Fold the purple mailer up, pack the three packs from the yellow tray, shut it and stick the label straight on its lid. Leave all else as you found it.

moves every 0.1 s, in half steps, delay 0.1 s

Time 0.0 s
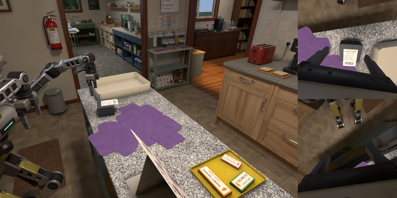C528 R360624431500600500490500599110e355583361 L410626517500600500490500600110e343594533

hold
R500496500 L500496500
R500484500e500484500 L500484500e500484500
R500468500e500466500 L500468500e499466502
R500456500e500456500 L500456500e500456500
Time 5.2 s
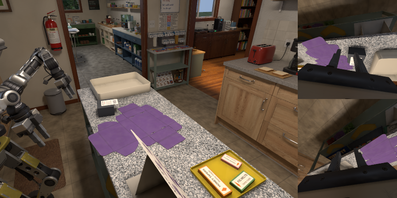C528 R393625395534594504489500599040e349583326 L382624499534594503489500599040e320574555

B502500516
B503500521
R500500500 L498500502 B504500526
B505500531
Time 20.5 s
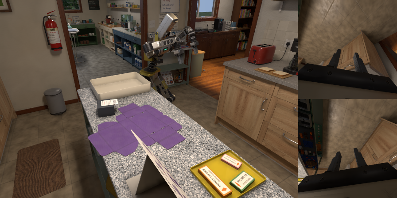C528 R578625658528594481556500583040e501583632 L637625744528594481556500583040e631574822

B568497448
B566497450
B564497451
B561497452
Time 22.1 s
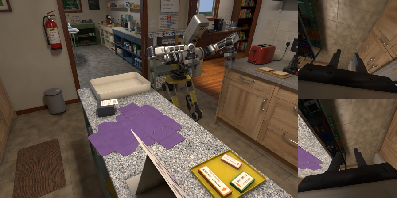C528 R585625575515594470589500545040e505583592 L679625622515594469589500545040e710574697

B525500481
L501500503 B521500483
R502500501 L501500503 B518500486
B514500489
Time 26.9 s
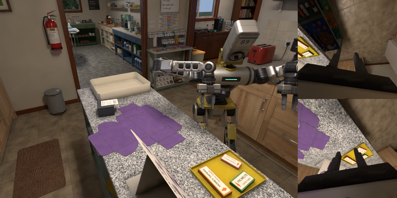C528 R573625461497594466600500491040e514583519 L677625451497594466600500490040e744574501

B500500424
L498500500 B500500421
B500500419
B500500418
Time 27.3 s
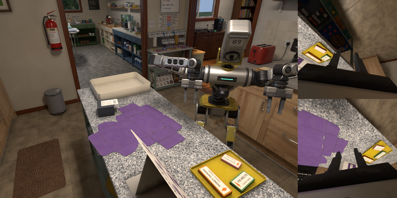C528 R555625477490594468595500470040e510583541 L654625444490594468595500470040e733574482

B500500418
B500500418
B500500419
B500500421
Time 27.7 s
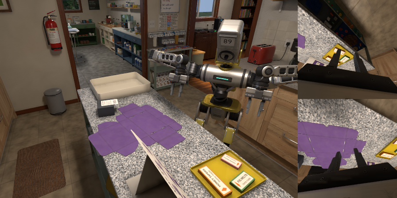C528 R536625502481594472583500445040e512583580 L623625443481594472583500444040e706574455

B500500424
B500500427
B500500431
B500500435
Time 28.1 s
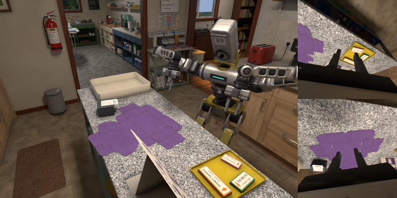C528 R527625525476594477569500427040e521583607 L599625449475594477568500427040e682574441

B500500440
R501500498 L501500498 B500500446
B500500452
B500500458
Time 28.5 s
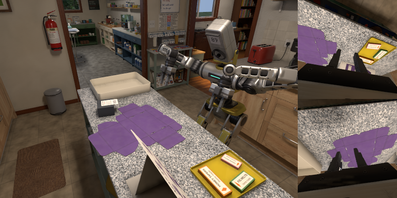C528 R524625544472594481555500417040e532583625 L581625456471594481555500416040e662574435

B500500465
B500500473
L503500499 B500500480
R499500497 B500500488
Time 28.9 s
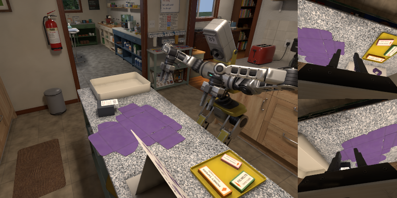C528 R524625554470594484548500412040e539583634 L573625461470594484547500412040e652574433

B500500495
hold
hold
R470528493498496499500 L476528512502496501500
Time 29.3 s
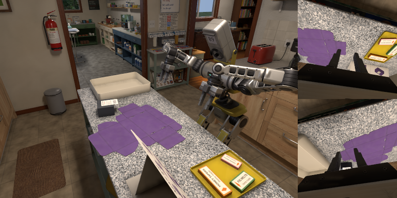C528 R524625554470594484547500412040e539583635 L573625461470594484546500411040e651574433

R440556485496492498500 L452556522504490502500
R426570482495490497500 L441568526505490503500
R428566483495488497500 L443566527504490505500
R432564483495488497500 L445566528504490505500e426500516
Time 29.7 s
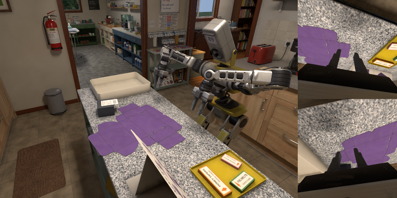C528 R509638551474594479553496415040e536590633 L561638467469594485553504415040e636574434

R431566482495490497500 L443566527505490503500e425504519
R428566483494490499500 L443566527505490503500e425512519
R432564483494490499500 L446564526504490505500
R442554486496492500500 L455554522504492505500
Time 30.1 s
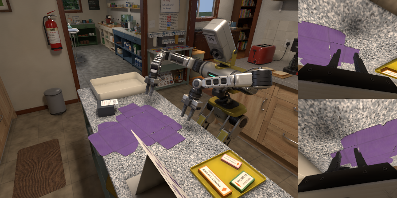C528 R494652547478594474559492420040e532596629 L549652472468594485559507420040e620576439

R456540489498494499500 L467540516503494504500
R479520493498496499500 L482520509
hold
R500498500 L500500500502500501500
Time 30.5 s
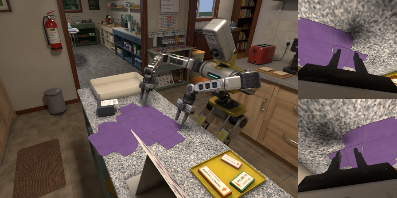C528 R489658546479594472562490422040e530599626 L544658475467593486561509422040e614578441

R499498497499500502500
L500500500
R500502500 L500502500
R504520500e499498497 L500518500
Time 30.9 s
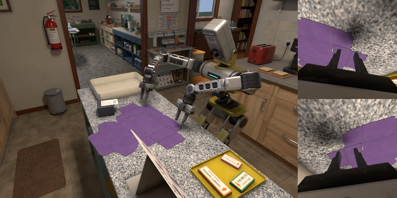C528 R488658545479593472562490422040e530599626 L544658475467593486561510422040e614579440

R506540501 L501538503
R505546498500502500500 L498548504500502500500
R506546501 L499546502
R504536500 L500536500
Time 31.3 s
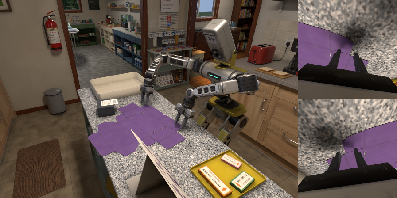C528 R490667545478594472561490421040e529601626 L544667475467594487561510421040e610583440

R502524501 L500526500
R500514500 L500514500
hold
hold
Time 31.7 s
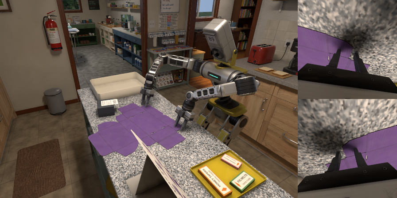C528 R490670545478593472561491421040e529602625 L544669475467593486561510421040e609584440

R503506499 L499506502
R506502497 L498502504
R511502492 L494502508
R514502487 L491502513502502501500e487496511
R513502484 L486502518
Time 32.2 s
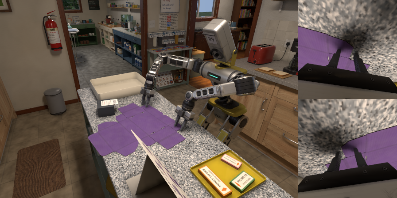C528 R491670544478593472561491421040e529602625 L544669476468593486561509421041e608584442

R512502486 L486502518
R508502489 L489502512
R508500489 L492500511
R508488489 L492488511
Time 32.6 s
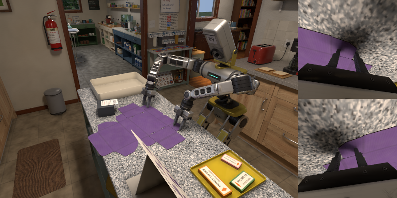C528 R492670543477594473560492421042e529601624 L543670477469594485561507421043e606583443

R511474488 L491474513
R514460482 L486458518
R518456478 L484452523
R522456471 L478454529
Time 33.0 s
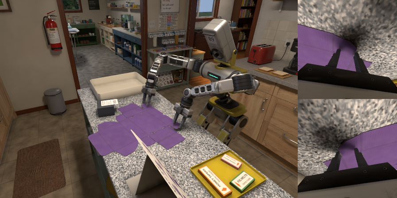C528 R493665543477594474560493420042e529600624 L542665478469594484561507421043e607581443

R523464469 L477462531
R510476485 L490474515
R494490508493500496500 L505486491505500507500
R481498519470508500500e521520556 L511496474508494529500
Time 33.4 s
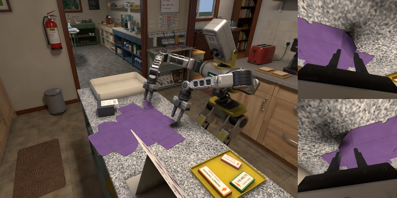C528 R495656539478594473561491421040e529597624 L540656481467593486560509421040e609578444

R477502518446512504500e538532587 L512504472510488550500
R480506517438514506500e543544586 L512506477512486560500
R478504516439514504500 L509508478512488558500e565584437
R481512515448512504500 L507514481512490551500e555614445
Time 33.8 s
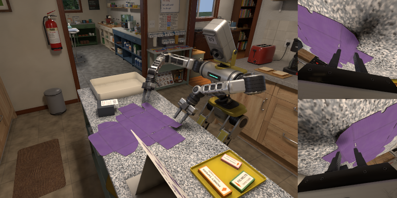C528 R491657543472577442554463425040e538605641 L542657476437577488558536427040e623588432

R489536508464508504500 L503534486506490537500e532606465
R496542503478504502500 L498538495501494523500e507570486
L498522499
L500506500
